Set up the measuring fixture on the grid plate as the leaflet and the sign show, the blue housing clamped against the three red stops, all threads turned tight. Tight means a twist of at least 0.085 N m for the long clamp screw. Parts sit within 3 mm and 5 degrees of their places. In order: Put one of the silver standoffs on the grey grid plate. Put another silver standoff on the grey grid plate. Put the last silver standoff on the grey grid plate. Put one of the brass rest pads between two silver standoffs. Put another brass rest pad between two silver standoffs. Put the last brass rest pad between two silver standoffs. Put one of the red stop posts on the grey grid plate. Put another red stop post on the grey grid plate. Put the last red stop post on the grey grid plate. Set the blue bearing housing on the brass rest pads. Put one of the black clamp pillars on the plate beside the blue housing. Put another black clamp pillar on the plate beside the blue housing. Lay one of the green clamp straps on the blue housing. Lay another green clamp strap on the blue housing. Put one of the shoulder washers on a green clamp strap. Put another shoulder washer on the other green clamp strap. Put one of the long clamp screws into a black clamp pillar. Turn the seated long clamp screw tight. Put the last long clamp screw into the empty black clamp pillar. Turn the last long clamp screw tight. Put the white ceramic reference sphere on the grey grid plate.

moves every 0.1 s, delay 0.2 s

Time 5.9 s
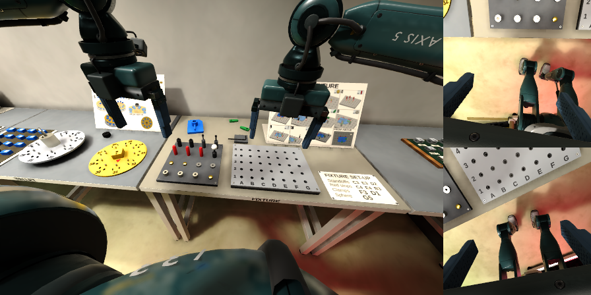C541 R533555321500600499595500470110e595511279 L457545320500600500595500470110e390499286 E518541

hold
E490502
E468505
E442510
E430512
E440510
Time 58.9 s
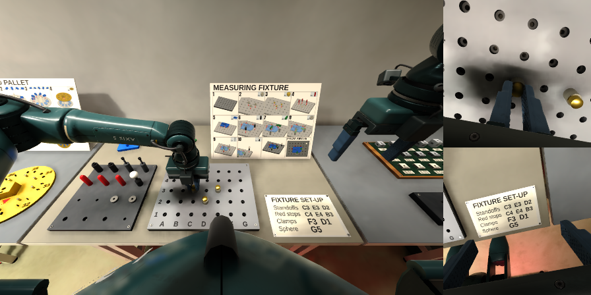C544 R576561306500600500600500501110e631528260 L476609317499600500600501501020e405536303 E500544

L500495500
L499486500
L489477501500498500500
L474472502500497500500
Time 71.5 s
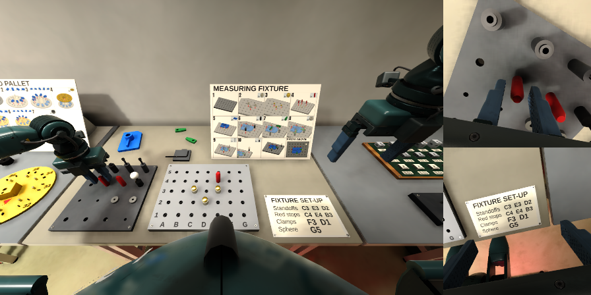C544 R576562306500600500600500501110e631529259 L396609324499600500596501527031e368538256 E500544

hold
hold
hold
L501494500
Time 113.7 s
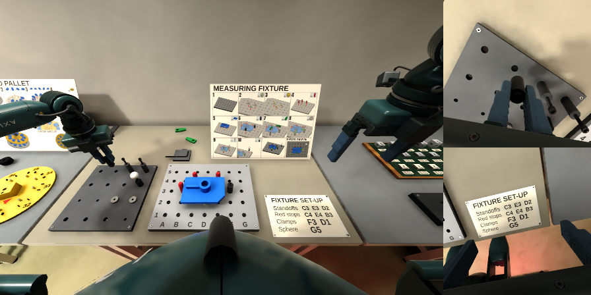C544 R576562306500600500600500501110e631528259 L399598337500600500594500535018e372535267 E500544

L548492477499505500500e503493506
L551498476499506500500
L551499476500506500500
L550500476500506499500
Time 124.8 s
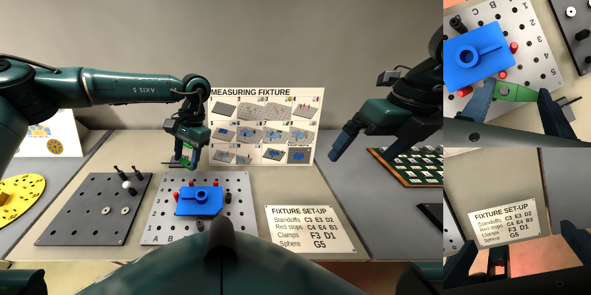C544 R576561306500600500600500501110e631529260 L474586322480593470415499552055e418524308 E500544

L545519477499473499500
L536526482499484499500
L523528489500492499500
L511525495
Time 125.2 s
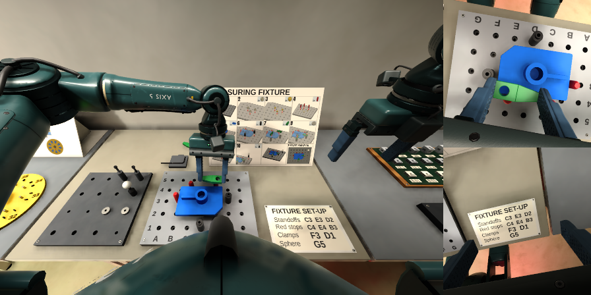C544 R576561306500600500600500501110e631529260 L496592309498593463400499502055e427528311 E500544

L503515498
hold
hold
hold
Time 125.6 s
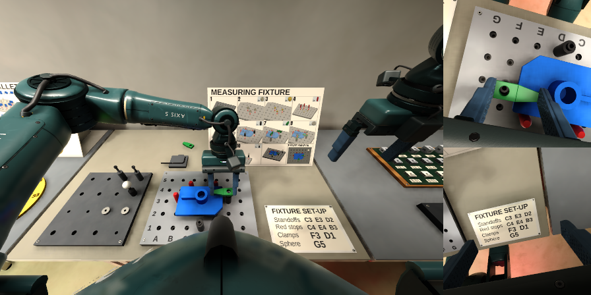C544 R576561306500600500600500501110e631529260 L501600307500593463400499497055e429531312 E500544

L500501500
L500502500
L500504500
L500505500
L500505500
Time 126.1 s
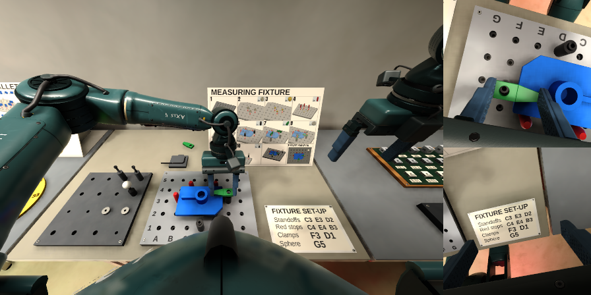C544 R576561306500600500600500501110e631529260 L501601307500593464400499497055e429532312 E500544

L500506500
L500507500
hold
hold
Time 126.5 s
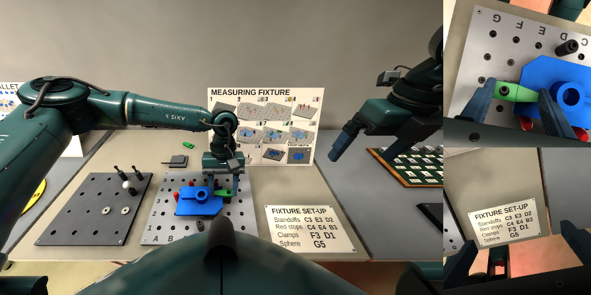C544 R576561306500600500600500501110e631529260 L501602307501593463400500498055e429532312 E500544

L500498500
L500494500
L500493500
L500495500
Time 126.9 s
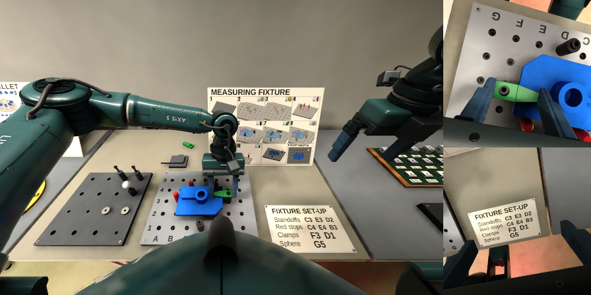C544 R576561306500600500600500501110e631529260 L501603307500593463400499497055e429533312 E500544

hold
hold
hold
hold
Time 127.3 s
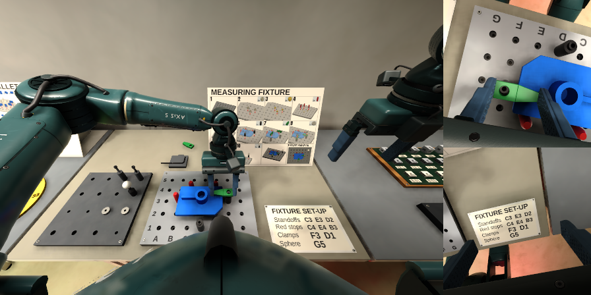C544 R576561306500600500600500501110e631529260 L501601307500593464400499497055e429532312 E500544

hold
L500502500
L500504500
L500506500
L500506501
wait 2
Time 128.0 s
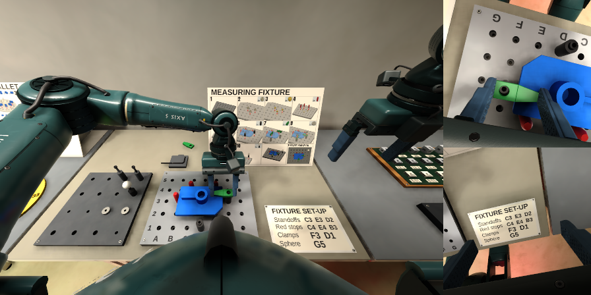C544 R576561306500600500600500501110e631529260 L501602307501593463400500498055e429532312 E500544

hold
L500500500500500500510
hold
hold
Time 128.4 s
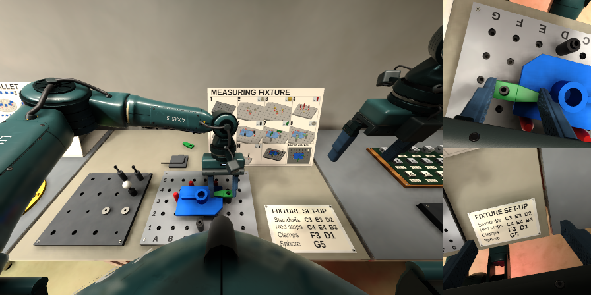C544 R576561306500600500600500501110e631529260 L501603307500593463400499497055e429533312 E500544

hold
L500499500
L500492500501499500500
L499482501501497500500
L494472506503491500500
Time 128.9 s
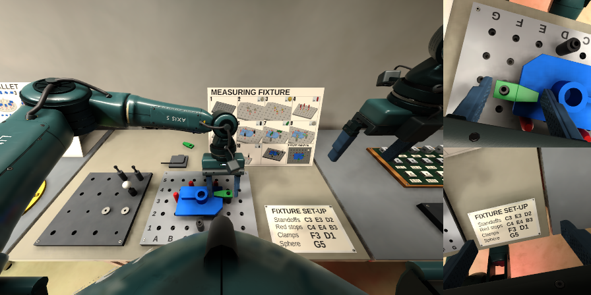C544 R576561306500600500600500501110e631529260 L501603307500593463400499497065e429533312 E500544

L487467513505486501500
L476472522506483501500
L467482530506482501477
L463492537507481502500
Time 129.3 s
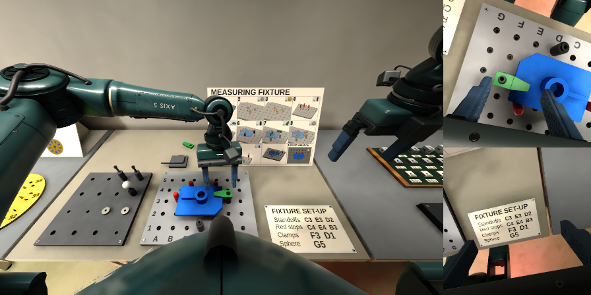C544 R576561306500600500600500501110e631529260 L498592310504595468401499485065e424526310 E500544

L464497539507480503500
L467500542506481503500
L470501546506481503500
L475501549506481504500
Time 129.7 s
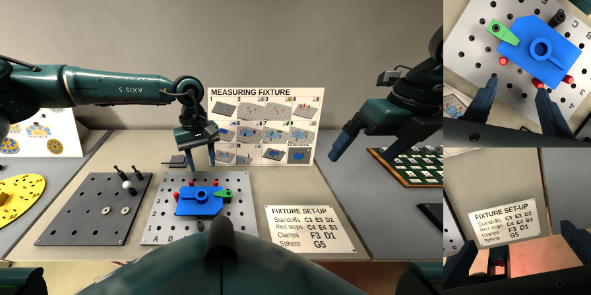C544 R576561306500600500600500501110e631529260 L483587324509597479409500459046e411522305 E500544

L480500551506481505500
L483501552506481505500
L485503552505481505500
L486509552505481506500
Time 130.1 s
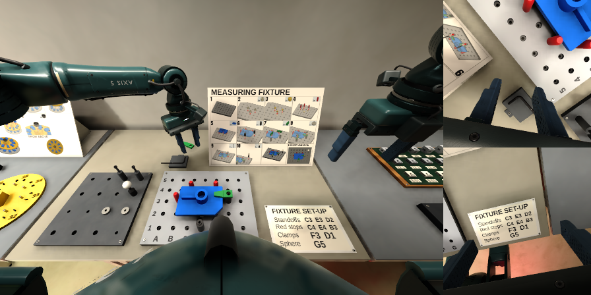C544 R576561306500600500600500501110e631529260 L472587345508599490424500435042e409522304 E500544

L488517549505482506500
L491526540504486504500
L493533531502492502500
L496539521501497501500
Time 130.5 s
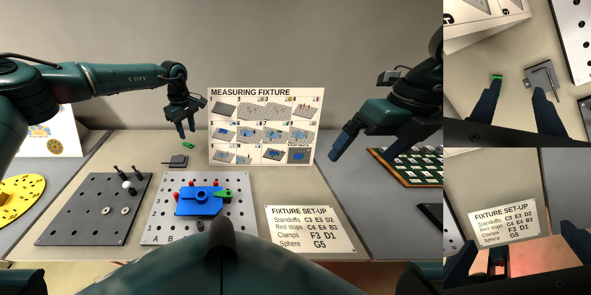C544 R576561306500600500600500501110e631529260 L465591366502600498445500417042e419525308 E500544

L498540513
L500534506
L500525502
L501514501
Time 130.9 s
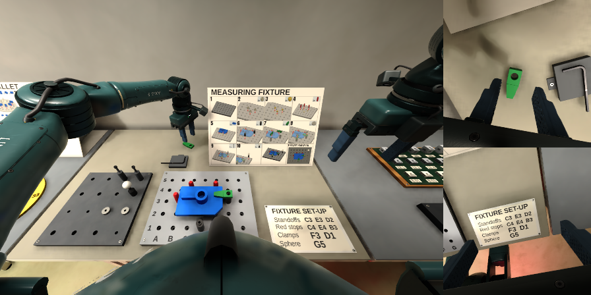C544 R576561306500600500600500501110e631529260 L463606376500600500451500413042e427535312 E500544

hold
hold
hold
L499506500500499500500
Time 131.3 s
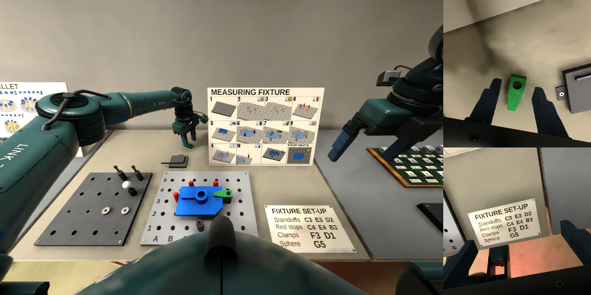C544 R576561306500600500600500501110e631529260 L463613376500600500451500413042e429539312 E500544

L499512500500498500500
L499514500
L500511500
L500506499
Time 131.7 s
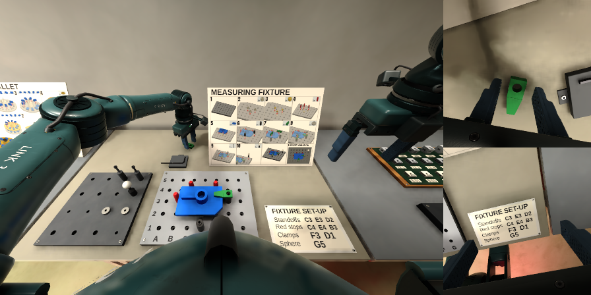C544 R576561306500600500600500501110e631529260 L463616376500600500453500412042e429541312 E500544

hold
L500500500
L500500501500500500460
L500500500500500500460
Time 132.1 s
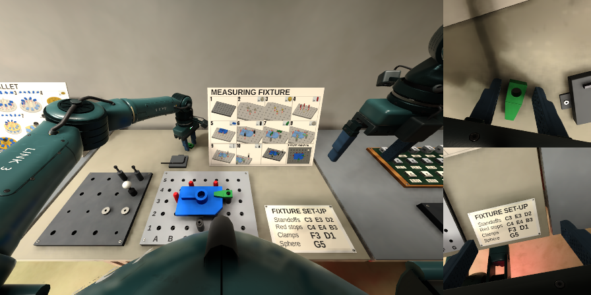C544 R576561306500600500600500501110e631529260 L462618376500600500453500412042e429542312 E500544

L500500500500500500460
L500500500500500500467
hold
hold
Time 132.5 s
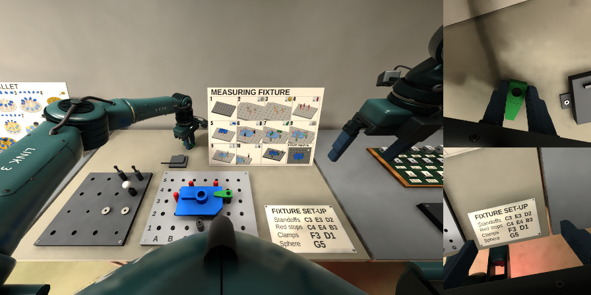C544 R576561306500600500600500501110e631529260 L462618377500600500453500412022e430542312 E500544

L500499500
L500492500500501500500
L500481500500503500500
L500467500500507500500
L500455500500511500500
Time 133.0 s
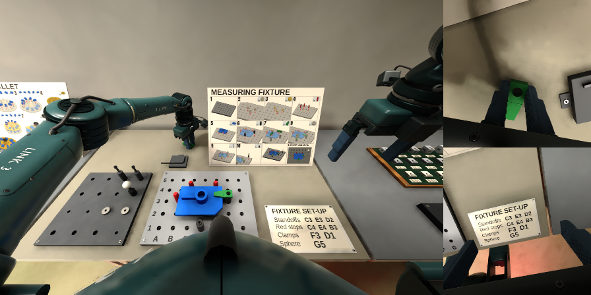C544 R576561306500600500600500501110e631529260 L463617376500600500452500412021e429542312 E500544

L500447500500513500500
L501446497500514500500
L504452485500514500500
L507462471500514500500e478470489
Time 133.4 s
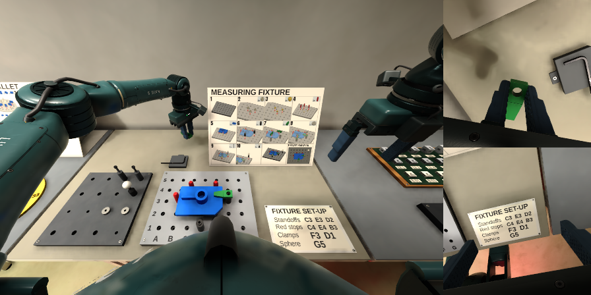C544 R576561306500600500600500501110e631529260 L463599376500600501440500420021e427532311 E500544

L510478457500515501500
L512492448499515501500
L513499445499514500500
L513500445499514500500
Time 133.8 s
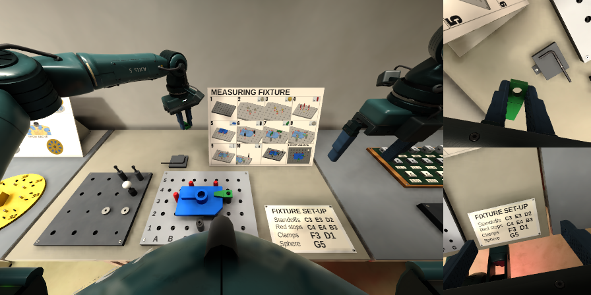C544 R576561306500600500600500501110e631529260 L466583366499600501425501434021e418521307 E500544

L513501444499514500500
L513501445499514500500
L514501445499514500500
L514501445499514500500
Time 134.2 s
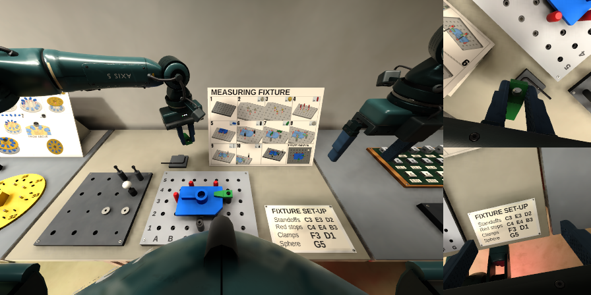C544 R576561306500600500600500501110e631529260 L471583343499600501413500451021e409517302 E500544

L514501444499514500500e498492496
L513501445499514499500e501491497
L513501445499514500500
L513502446499514500500
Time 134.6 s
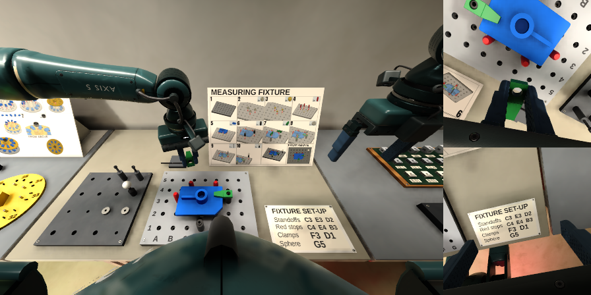C544 R576561306500600500600500501110e631529260 L477583320499600501404500471021e406514300 E500544

L513507447499514500500
L512515453499512500500
L508528468499507500500
L505537483
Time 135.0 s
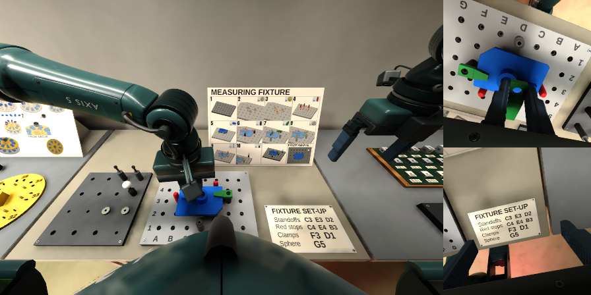C544 R576561306500600500600500501110e631529260 L483584297499600501400499491021e410511301 E500544

L502535494
L500527498500500499500e507512506
L500514500e503505502
hold
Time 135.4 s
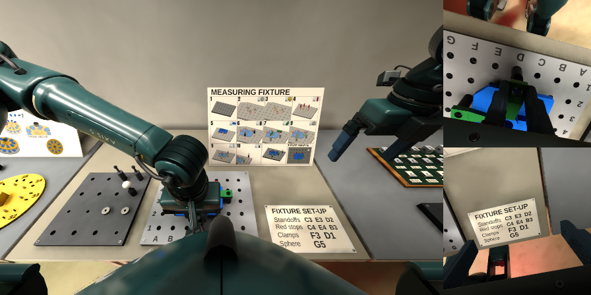C544 R576561306500600500600500501110e631529260 L485597288499600500400499497021e417517306 E500544

L500500500
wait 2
L500501501
L500502501
L500504501
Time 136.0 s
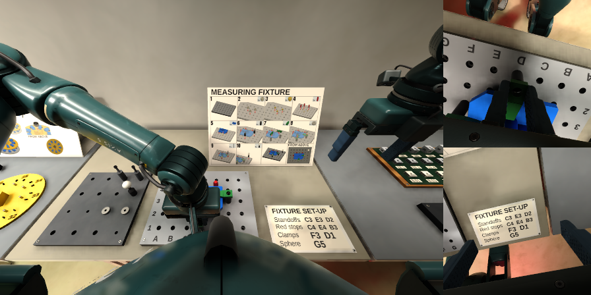C544 R576561306500600500600500501110e631529260 L485601288500600501400500498021e418518306 E500544

L500505500
L500505500
L500504500
hold
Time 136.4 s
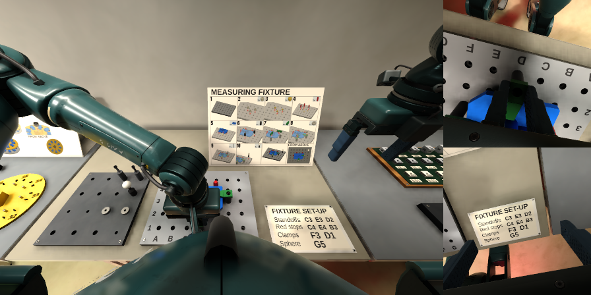C544 R576561306500600500600500501110e631529260 L485603288500600501400500497021e418520307 E500544

hold
hold
L500500500500500500513
hold
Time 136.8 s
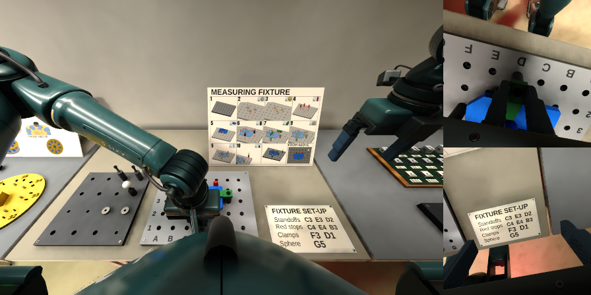C544 R576561306500600500600500501110e631529260 L485604288500600501400500497021e418520307 E500544

hold
hold
L499496501500501500500
L498487501500503500500
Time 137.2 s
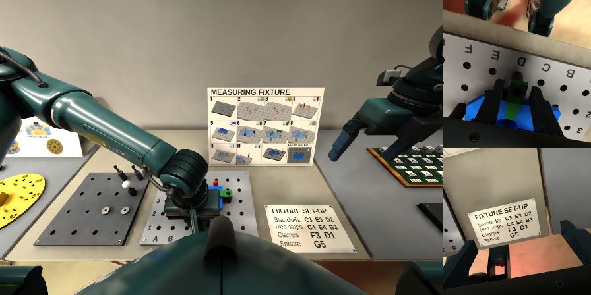C544 R576561306500600500600500501110e631529260 L485604288500600501400500497034e418520307 E500544

L487482503500509500500
L469483506500517500500
L455488509500522500500
L448494511500525500500e441502462
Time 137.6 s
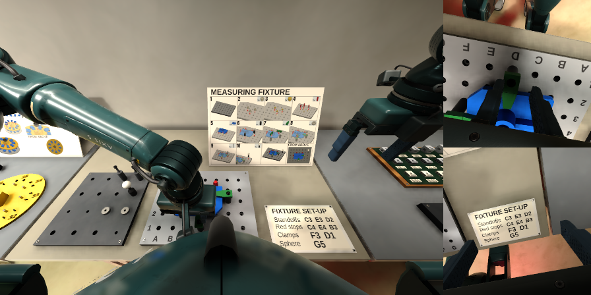C544 R576561306500600500600500501110e630529260 L481598289500600501400500507034e414518305 E500544

L447499511500526500504e443507456
L446500511500526500500e446512450
L445500510500526501500e451516446
L445500509500527501500e457519443
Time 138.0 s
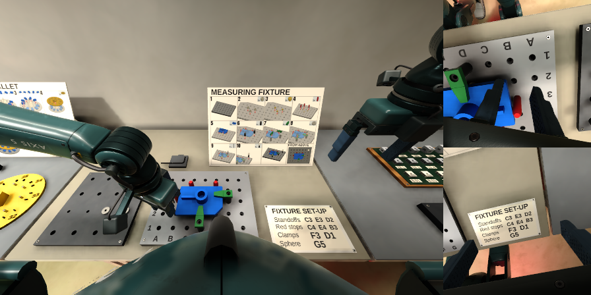C544 R576561306500600500600500501110e631529260 L459596293501600500409500542038e390519289 E500544

L445500508500527501500e465521442
L444500508501526501500e472523441
L444504507501526501500
L445509507500527501500
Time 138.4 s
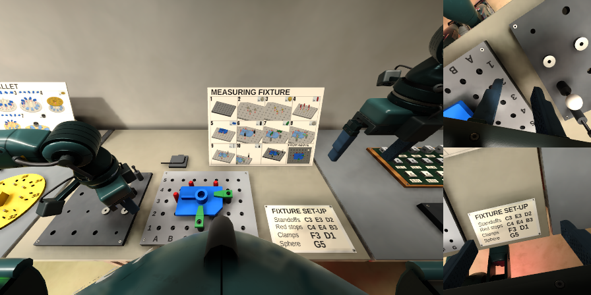C544 R576561306500600500600500501110e631529260 L436596297500600500431500573038e372527265 E500544

L452517506500522501500
L461527506500512501500
L474531504500505501500
L486529502
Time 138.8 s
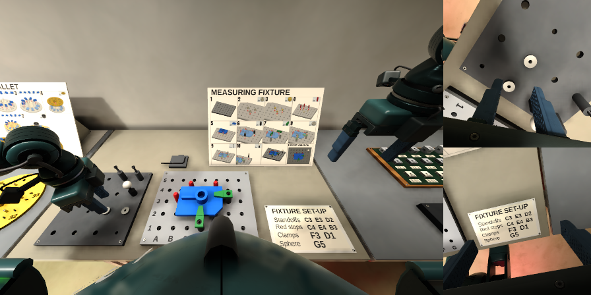C544 R576561306500600500600500501110e631529260 L415601299500600500459500591038e366537244 E500544

L495520501
hold
hold
hold
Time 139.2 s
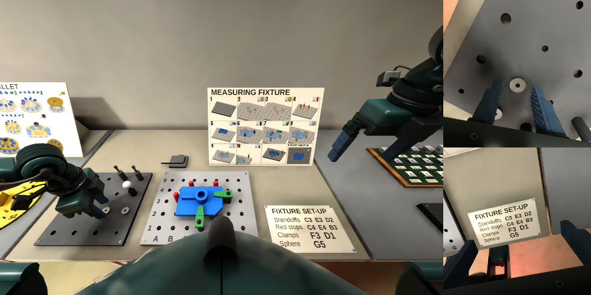C544 R576561306500600500600500501110e631529260 L409612299500600500461500592038e365539241 E500544

L500500500
L500501500
L500504500
L499507501
L499509501
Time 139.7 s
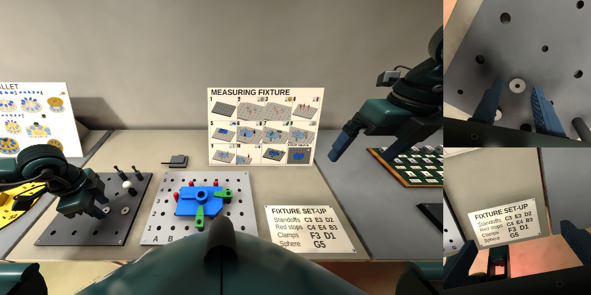C544 R576561306500600500600500501110e631529260 L409612300499600500461500592038e365539241 E500544

L500509500
hold
hold
hold
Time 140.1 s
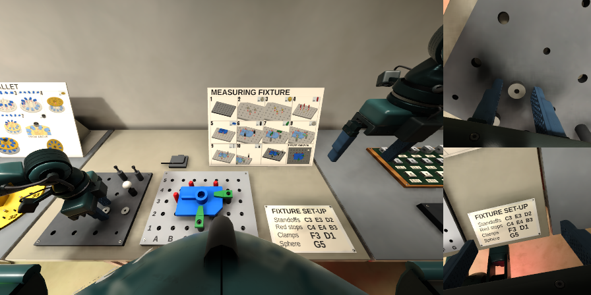C544 R576561306500600500600500501110e631529260 L409615300499600500461500592038e365539243 E500544

L500500501500500500462
hold
L500500500
hold
hold
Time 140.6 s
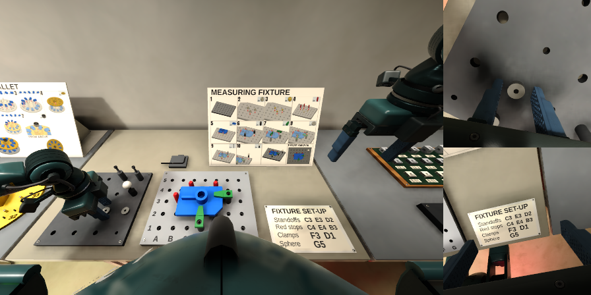C544 R576561306500600500600500501110e631529260 L409615300499600500461500592038e365539243 E500544

hold
hold
hold
hold
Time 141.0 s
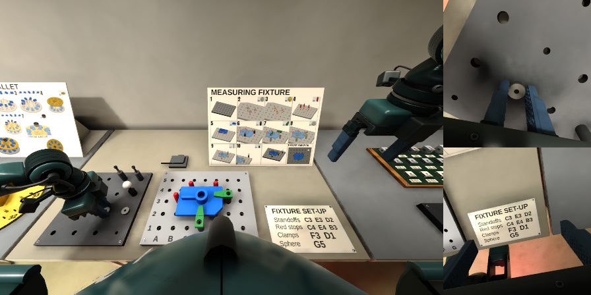C544 R576561306500600500600500501110e631529260 L409615300499600500461500592020e365539243 E500544

hold
L500494500
L501484500500501500500
L506472501500503500500
L515462501500505500500
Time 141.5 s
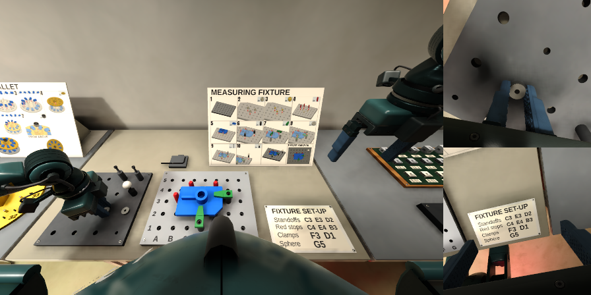C544 R576561306500600500600500501110e631529260 L409615300499600500461500592019e365539242 E500544

L526461502500506500500
L537467502500506500500
L546476503500506500500
L551483504500506500500
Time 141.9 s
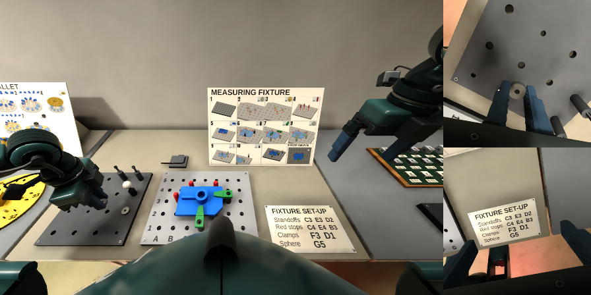C544 R576561306500600500600500501110e631529260 L415600300500600501467499594019e366537245 E500544

L553490504499506500500
L553496504499506500500
L554499504500506499500e534479554
L554500504500506499500
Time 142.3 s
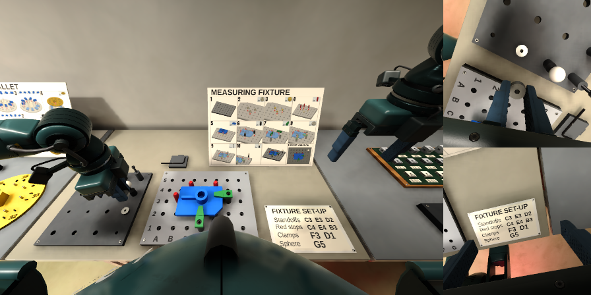C544 R576561306500600500600500501110e631529260 L436592302499600500475499597019e372528265 E500544

L553500504500506499500
L554500505500506499500
L554500505501507499500
L554501505501507500500
